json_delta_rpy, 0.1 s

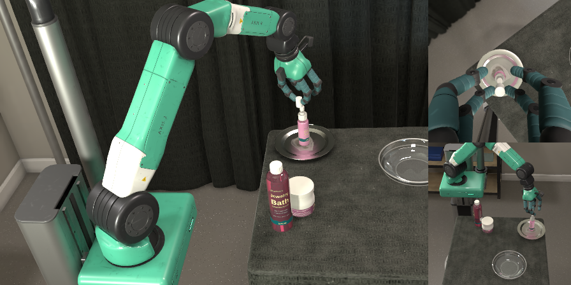R 410 499 170, 18 25 -95, 82 -57 0, 34, tips 18 -25 147, 18 25 146, -18 15 148, -18 -15 148. Camera 521 -832 1001, -22 78 -58, 97 17 -15

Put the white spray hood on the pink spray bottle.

{"arm": {"position": {"x": 0.8, "y": 1.7, "z": 0.0}}}
